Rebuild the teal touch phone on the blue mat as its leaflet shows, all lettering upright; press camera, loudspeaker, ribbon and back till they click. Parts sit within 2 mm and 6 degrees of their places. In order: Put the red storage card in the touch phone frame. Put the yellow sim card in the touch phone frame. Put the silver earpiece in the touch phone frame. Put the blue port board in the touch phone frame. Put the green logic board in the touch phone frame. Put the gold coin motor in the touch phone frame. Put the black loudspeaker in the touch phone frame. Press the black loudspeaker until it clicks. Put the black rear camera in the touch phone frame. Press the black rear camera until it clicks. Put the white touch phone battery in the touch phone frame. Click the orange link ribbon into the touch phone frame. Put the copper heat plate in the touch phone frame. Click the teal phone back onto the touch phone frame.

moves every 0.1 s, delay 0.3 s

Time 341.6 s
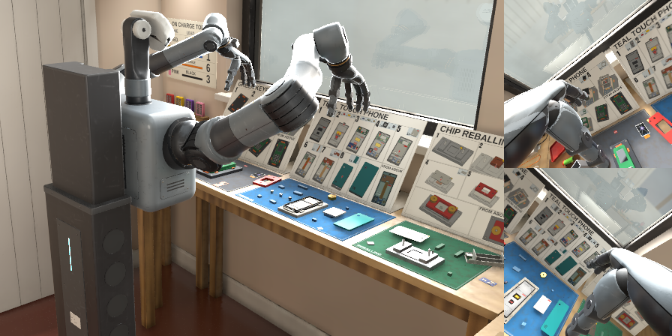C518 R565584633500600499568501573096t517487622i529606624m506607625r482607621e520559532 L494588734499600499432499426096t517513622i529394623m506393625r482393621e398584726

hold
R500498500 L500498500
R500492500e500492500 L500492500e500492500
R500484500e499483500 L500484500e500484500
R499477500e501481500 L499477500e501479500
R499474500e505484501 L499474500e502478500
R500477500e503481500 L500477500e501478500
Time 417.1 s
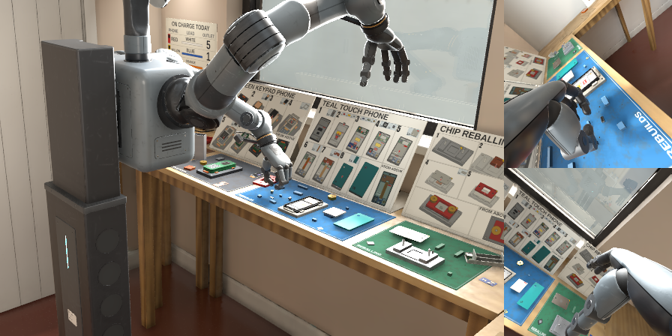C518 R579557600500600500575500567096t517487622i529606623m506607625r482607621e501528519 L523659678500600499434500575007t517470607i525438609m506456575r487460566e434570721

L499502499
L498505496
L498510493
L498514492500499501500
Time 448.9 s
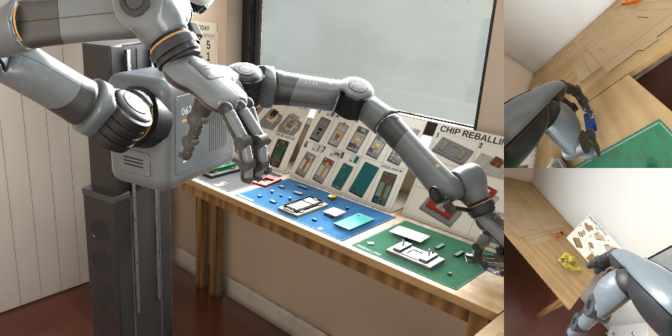C518 R489557431500600500584500446096t517487622i529606623m506607625r482607621e391527486 L645660548500600500429500571019t517478608i526431609m506455565r487458558e569573621

L461468508e495471536
L457463509
L457462509
L459463509
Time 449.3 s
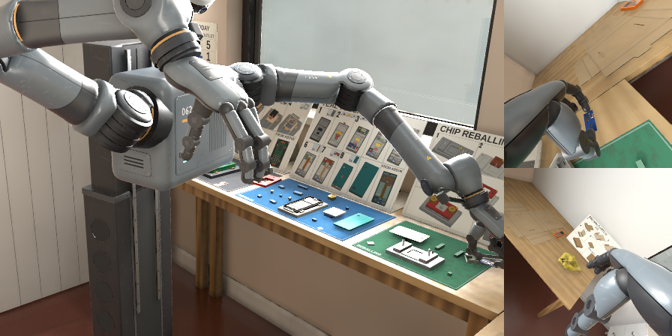C518 R489557431500600500584500446096t517487622i529606623m506607625r482607621e391527486 L639653549500600500429500571019t517478608i526431609m506455565r487458558e568567628

L463466508
L472474506
L482483503
L492493501
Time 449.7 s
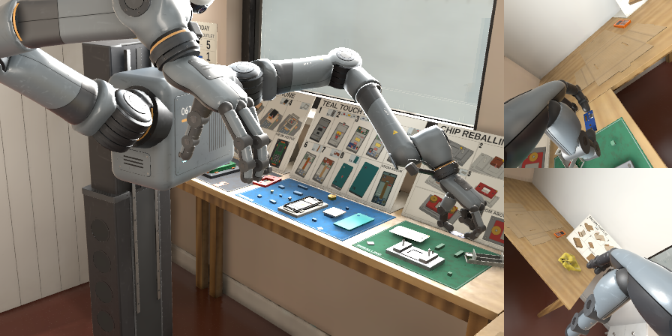C518 R489557431500600500584500446096t517487622i529606623m506607625r482607621e391527486 L621636553501600500429501571019t517478608i526431609m506455565r487458558e563556644

L498498500
hold
hold
hold
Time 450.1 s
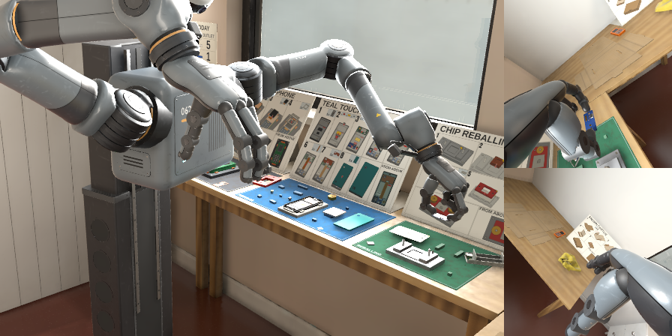C518 R489557431500600500584500446096t517487622i529606623m506607625r482607621e391527486 L612628554500600500429500571019t517478608i526431609m506455565r487458558e560552650

B500500504
B500500511
B500500521
L501501501 B500500529
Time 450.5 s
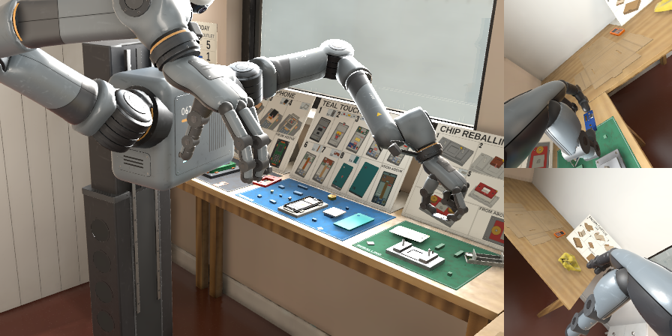C518 R489557431500600500584500446096t517487622i529606623m506607625r482607621e391527486 L612628554500600500429500571019t517478608i526431609m506455565r487458558e560552650

R502499501 L501501502 B500500537
B500500544
B500500550
R500500501 L500500501 B500500556
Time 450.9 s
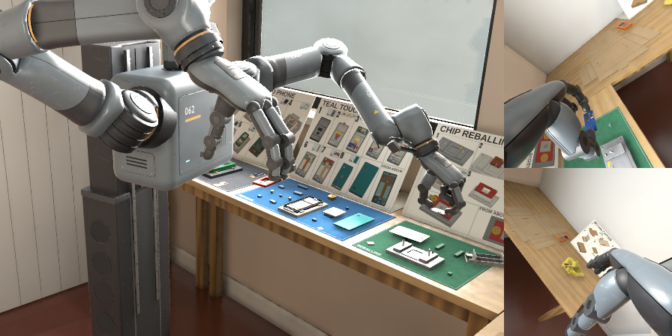C518 R499557434500600500587500451096t517487622i529606623m506607625r482607621e396527484 L614628565500600500425500566019t517478608i526431609m506455565r487458558e556552656

B500500562
R500500501 B500500568
B500500572
L500499501 B500500576
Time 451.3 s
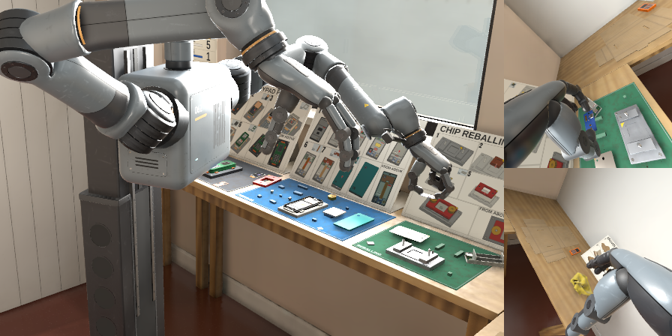C518 R522557444500600500594500465096t517487622i529606623m506607625r482607621e411527477 L615628591500600500415500553019t517478608i526431609m506455565r487458558e544552671

R500500501 L499499501 B500500579
B500500582
B500500584
L500500501 B500500584
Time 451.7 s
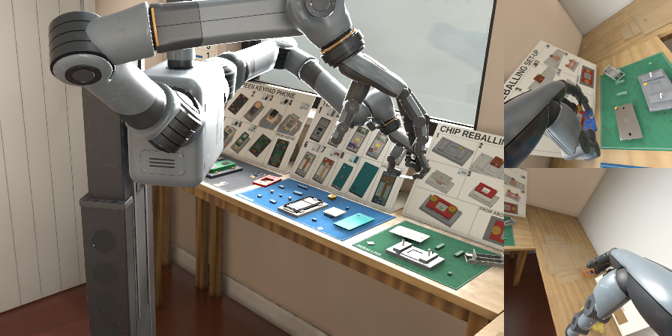C518 R550557464500600500599500487096t517487622i529606623m506607625r482607621e435527471 L609628628500600500406500534019t517478608i526431609m506455565r487458558e524552689

B500500584
B500500584
B500500582
B500500579
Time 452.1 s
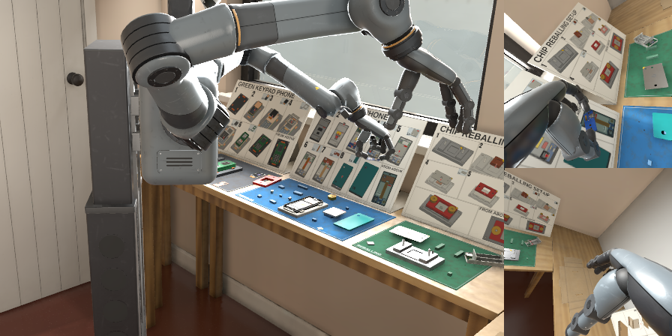C518 R577557493500600500599500511096t517487622i529606623m506607625r482607621e463527471 L593628666500600500400500509019t517478608i526431609m506455565r487458558e495552705

B500500576
B500500572
L500500499 B500500567
Lt501497498 B500500561
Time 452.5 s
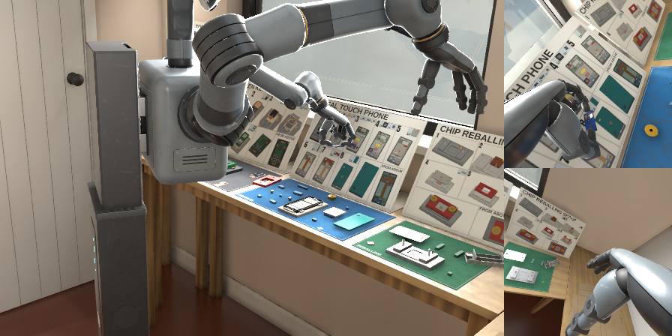C518 R595557527500600500594500535096t517487622i529606623m506607625r482607621e490527478 L569628699500600500401500485019t517478608i526431609m506455565r487458558e464552713

R500500499 B500500555
B500500549
B500500542
R500500499 L501499499 B500500534
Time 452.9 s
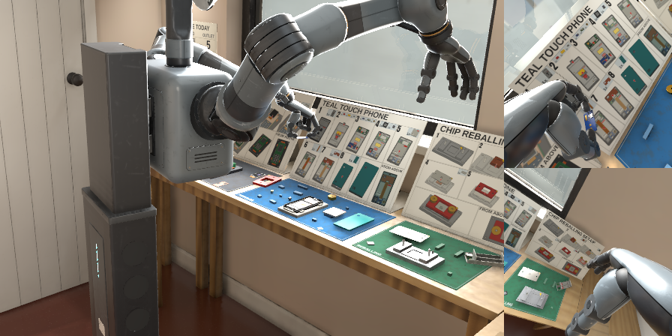C518 R603557557500600500585500553096t517487622i529606623m506607625r482607621e510527489 L544628720500600500406500466018t518478608i526431609m506455565r487458558e437552713

B500500526
R500500498 B500500519
L501500499 B500500511
hold
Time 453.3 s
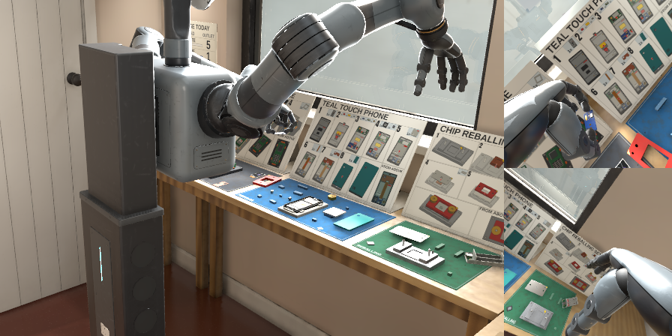C518 R605557575500600500578500563096t517487622i529606623m506607625r482607621e522527498 L527628731500600500411500455018t518478608i526431609m506455565r487458558e421552711

R500500499
hold
hold
hold
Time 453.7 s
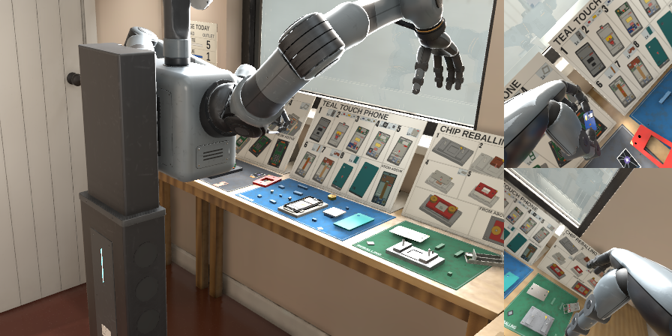C518 R605557579500600500576500565096t517487622i529606623m506607625r482607621e525527501 L523628733500600500412500452018t518478608i526431609m506455565r487458558e416552710

L501504490500504500500
L504508478500509500500
L506514464500515500500
L508518452500520500500
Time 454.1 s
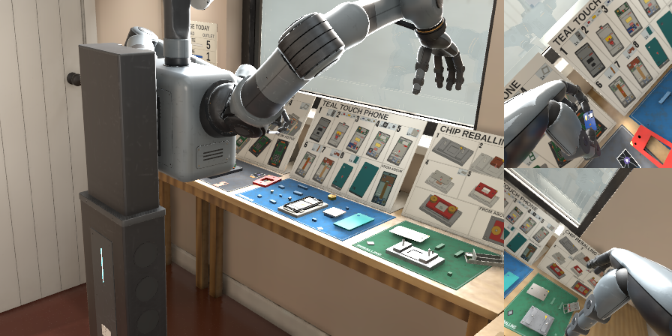C518 R605557579500600500576500565096t517487622i529606623m506607625r482607621e525527501 L523628732500600500412500453018t518478608i526431609m506455565r487458558e416552710

L509520447500522500500
L509517446500522500500
L508511444500522500500e515501502
L508504443500523500500
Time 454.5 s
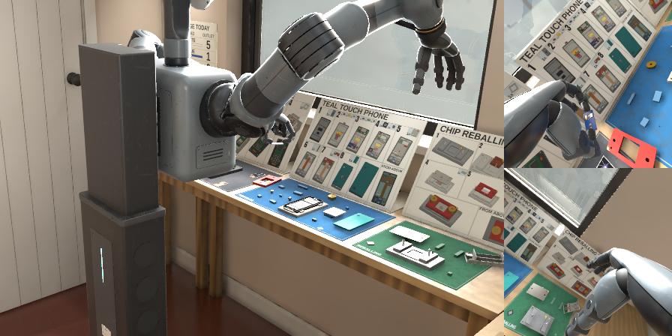C518 R605557579500600500576500565096t517487622i529606623m506607625r482607621e525527501 L527635715500600500403500476018t518478608i526431609m506455565r487458558e418554710

L508500443500523500500
L507500443500522500500
L507501443500522500500
L506505444500522500500e530500498
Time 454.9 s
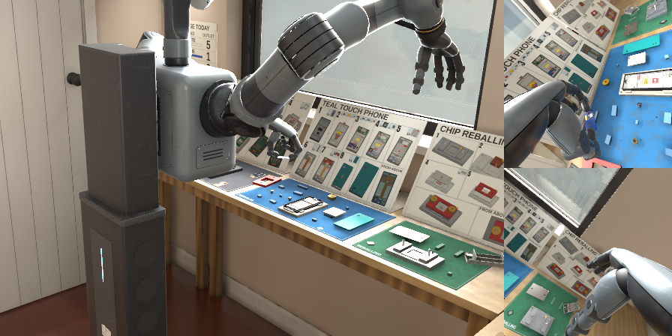C518 R605557579500600500576500565096t517487622i529606623m506607625r482607621e525527501 L531639691500600500401500510018t518478608i526431609m506455565r487458558e425556711

L505516447500520500500e533506497
L504527452499518500500
L503536460499515500500
L502537468500512500500
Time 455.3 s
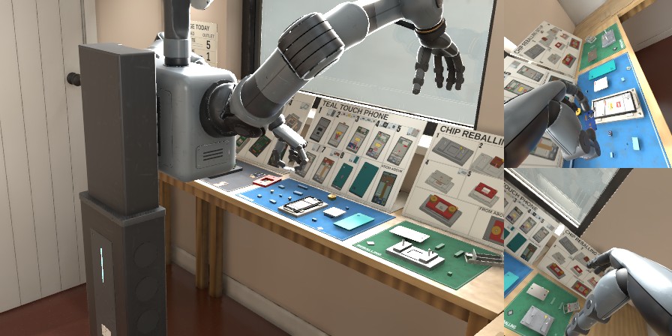C518 R605557579500600500576500565096t517487622i529606623m506607625r482607621e525527501 L534640666500600501409500542018t518478608i526431609m506455565r487458558e436556711

L501530478500508500500
L500520486500505500500
L500509494
L500503498
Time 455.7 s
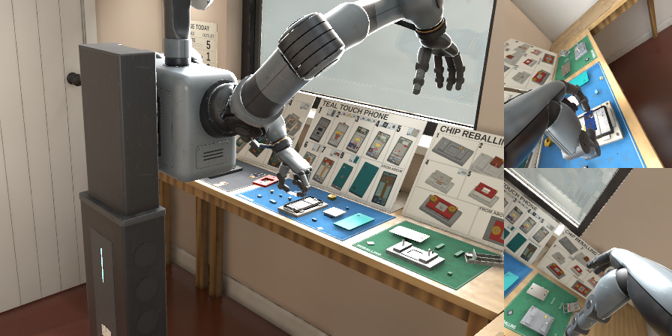C518 R606557579500600500576500565096t517487622i529606623m506607625r482607621e525527501 L536655650500600500420499560018t518478608i526431609m506455565r487458558e450565709

hold
hold
hold
hold
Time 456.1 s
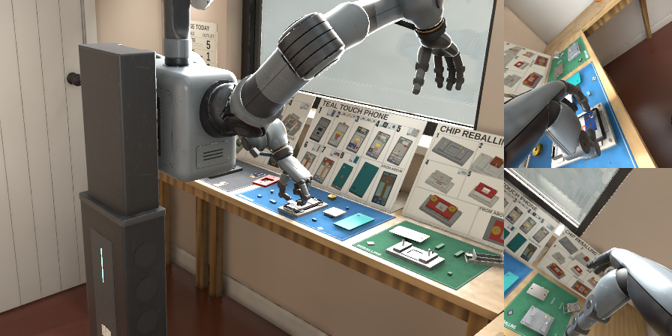C518 R605557579500600500576500565096t517487622i529606623m506607625r482607621e525527501 L536659647500600500422499562018t518478608i526431609m506455565r487458558e453569708

L499500501t500499499
L498502502m500500501
L498504503i500504499m500500502r500500501
L498504504499500500500r500500502
L498503503m500501502
L499502501r500500502
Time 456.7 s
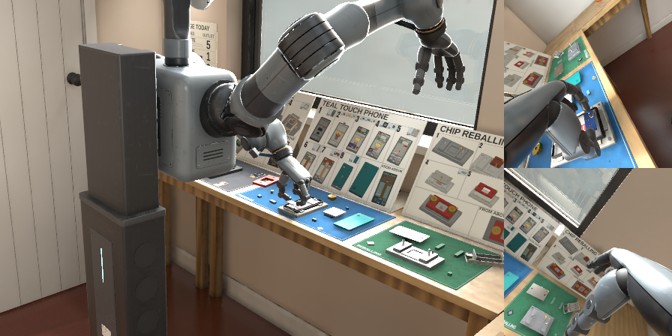C518 R605557579500600500576500565096t517487622i529606623m506607625r482607621e525527501 L536659648500600500422500562018t518478608i526431609m506455565r487458558e452570708

L499502500m500500502
L500502500t500500499
L500502500m500500501r500501501
hold
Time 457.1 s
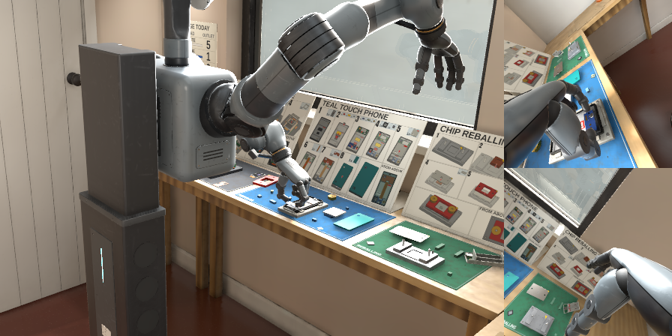C518 R605557579500600500576500565096t517487622i529606623m506607625r482607621e525527501 L535661649500600499422500562018t518478608i526431610m506456568r487458561e452570709

Lt500499500i500503499
hold
hold
L500500499
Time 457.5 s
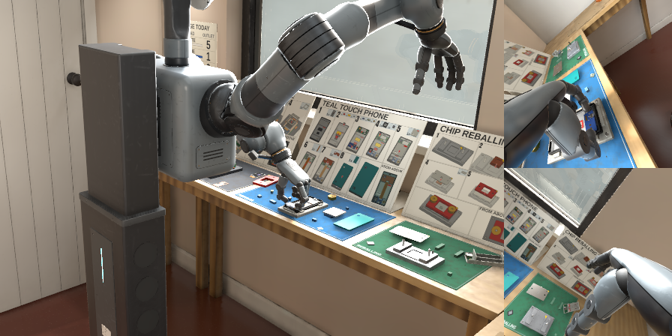C518 R605557579500600500576500565096t517487622i529606623m506607625r482607621e525527501 L535661649500600499422500562019t518479607i526431609m506456569r487459562e452571709

L500500498500501500500
hold
hold
hold
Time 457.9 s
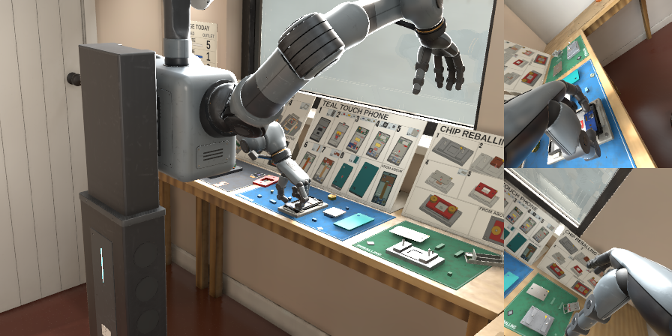C518 R605557579500600500576500565096t517487622i529606623m506607625r482607621e525527501 L535661649500600499422500562018t518479608i526432609m506456569r487459562e452571709

hold
L499500501
hold
L500500500
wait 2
Li500502499
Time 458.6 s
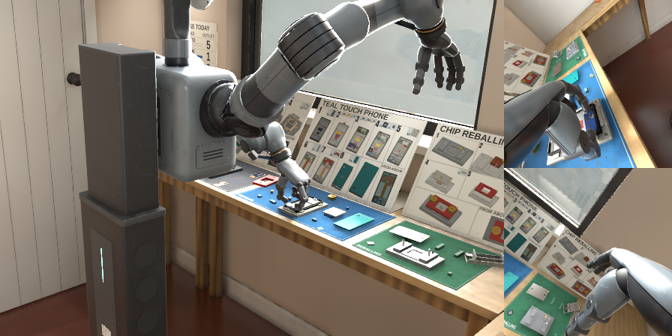C518 R605557579500600500576500565096t517487622i529606623m506607625r482607621e525527501 L535661649500600499422500563018t518479608i526432609m506456569r487459562e452570709

Lt500499500i500501500
Lt500501500i500499500
Lt500502500i500498500
hold
Lt499500500i500497500m500500503r500500502
Lt500499500m500500504r500500504
Lm500500504
Lm500500503r500500503
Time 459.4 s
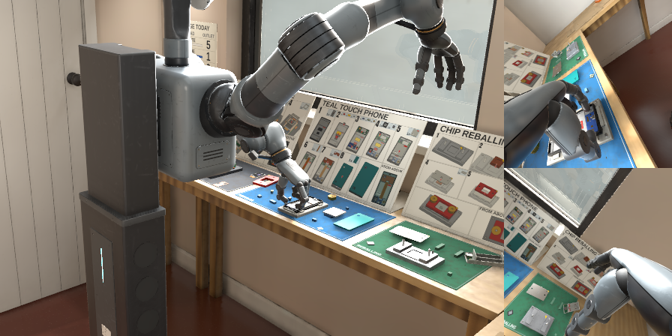C518 R605557579500600500576500565096t517487622i529606623m506607625r482607621e525527501 L535661649500600499422500563021t518480608i526430610m506456569r487459562e452570709

L500498500
L500495501
L500492503
L500490504i500501499
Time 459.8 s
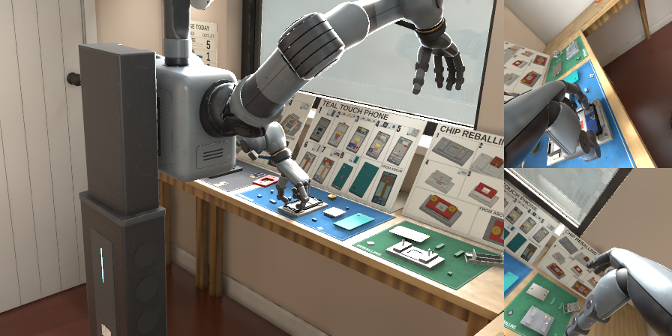C518 R605557579500600500576500565096t517487622i529606623m506607625r482607621e525527501 L535661649500600499422500563021t518479608i526428610m506456574r487459566e452570709

L501489505
L502490506
L501493505
L501495504
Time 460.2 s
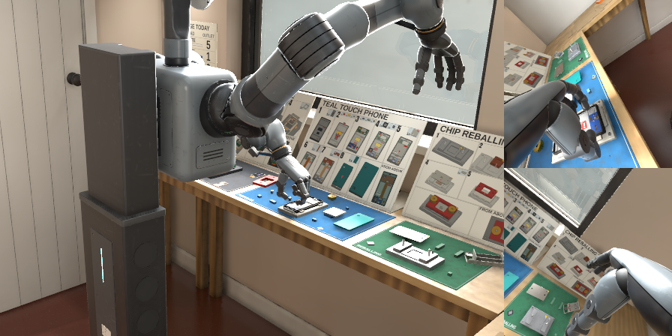C518 R605557579500600500576500565096t517487622i529606623m506607625r482607621e525527501 L535658650500600499422500563021t518479608i526428609m506456574r487459567e452568709

hold
hold
hold
Lt500506500i501494500
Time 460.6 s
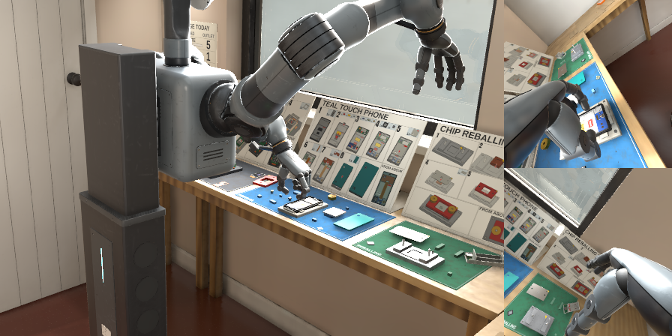C518 R605557579500600500576500565096t517487622i529606623m506607625r482607621e525527501 L536655652500600499422500563020t518479608i526429609m506456574r487459567e451564709

L499500500t500511506i501489507
L498499501501500500500t499514512i501484514
L498499501502500501500t499513514i500490514
L498499501502500502500
L497499502502500503500i500498503
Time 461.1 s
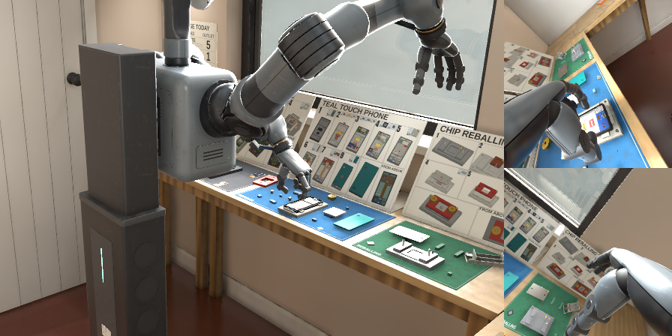C518 R605557579500600500576500565096t517487622i529606623m506607625r482607621e525527501 L536655652500600499422500563029t518484610i527423611m506456574r487459567e451563709

L496499503503500503500
L496498503504500504500
L495499503504500504500e506489497
L495499503504500505500e506489497
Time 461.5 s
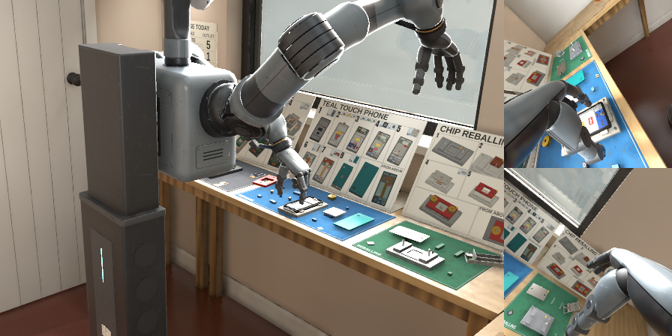C518 R605557579500600500576500565096t517487622i529606623m506607625r482607621e525527501 L534655653497600502422496563047t516497623i527411625m506456574r487459567e452562709

L494499504504500505500e505491497
L494498505505500505500
L494499505505500506500
L494499504505500506500
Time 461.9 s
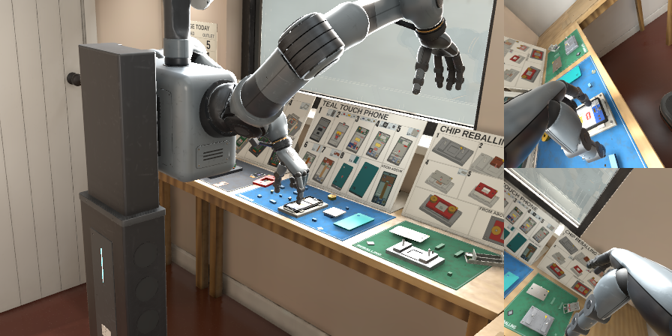C518 R605557579500600500576500565096t517487622i529606623m506607625r482607621e525527501 L532654654491599508423488562048t516497624i528410625m506456574r487459567e454558708

L495500503504500504500
L497500502502500502500
L498501501501500501500
L499503500
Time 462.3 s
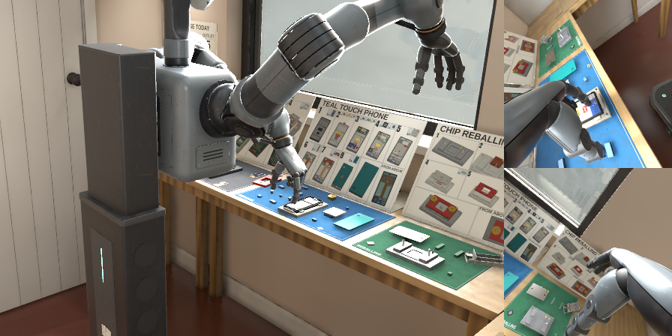C518 R605557579500600500576500565096t517487622i529606623m506607625r482607621e525527501 L529654656483597515424477561048t516497624i528410625m506456574r487459567e456555707

hold
hold
hold
L501500500
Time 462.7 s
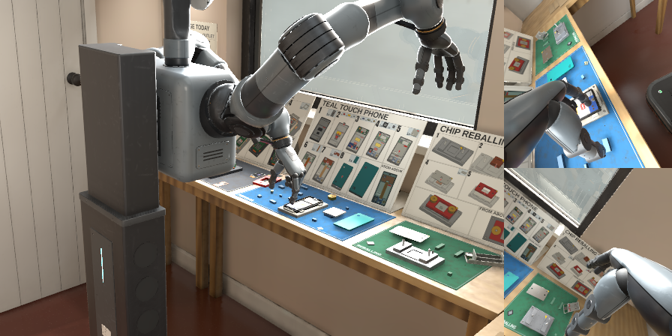C518 R605557579500600500576500565096t517487622i529606623m506607625r482607621e525527501 L528654657481597517425474561048t516497624i528410625m506456574r487459567e456555706

L501501501500499501500
hold
L501501501
L500501500
L500502500
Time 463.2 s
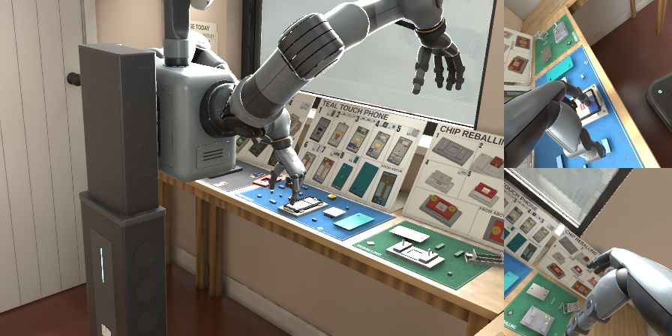C518 R605557579500600500576500565096t517487622i529606623m506607625r482607621e525527501 L528655657480597516425474560048t516497624i528410625m506456574r487459567e457555706

L500502500
L500502500
hold
L500500500
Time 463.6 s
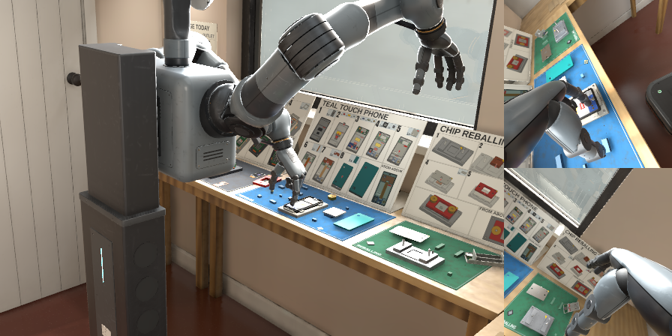C518 R605557579500600500576500565096t517487622i529606623m506607625r482607621e525527501 L529655657480596516425474560048t516497624i528410625m506456574r487459567e457555706

hold
Li500500499
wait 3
L499500500i500500501
hold
hold
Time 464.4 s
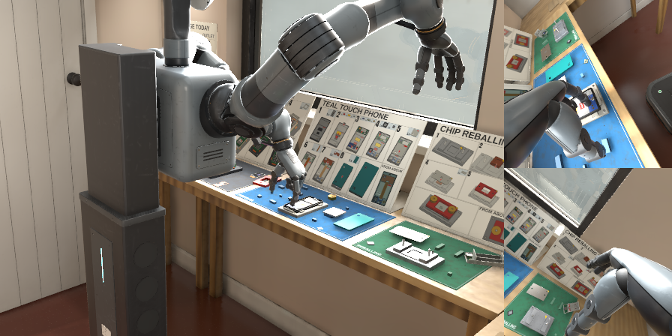C518 R605557579500600500576500565096t517487622i529606623m506607625r482607621e525527501 L529656657480596516425474560048t516497624i528410624m506456574r487459567e457555706

L499501500
hold
hold
L499501500i500500499
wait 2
Li500499500
hold
